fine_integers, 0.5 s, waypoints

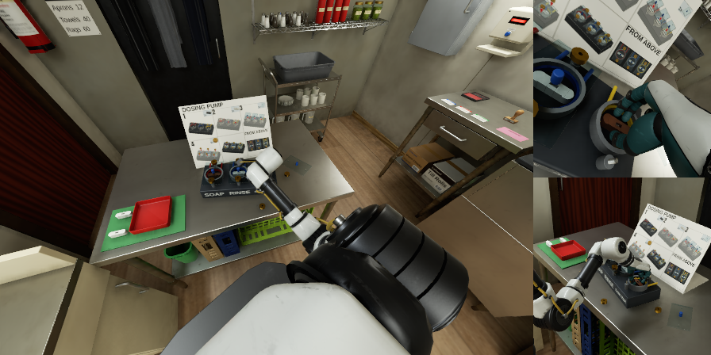R 478 -392 82, 8 -5 -100, 82 -57 10, 21, tips 15 29 124, 24 65 126, 6 65 125, -10 40 66, -21 39 59. Base. Head -40 50. Camera 49 -53 683, 49 -41 -77, -64 -77 0
47808,-39207,8226,27090,14163,721,2130,1503,2861,12414,2364,6522,12560,612,6459,12490,-1018,4005,6628,-2117,3900,5944,0,0,0,-6980,8715

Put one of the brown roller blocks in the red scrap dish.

47720,-39245,7927,27170,14195,625,0,1561,4043,12190,2287,5552,12447,615,5783,12413,-1018,4005,6428,-2162,3938,5941,-6,-7,-7,-6974,8716
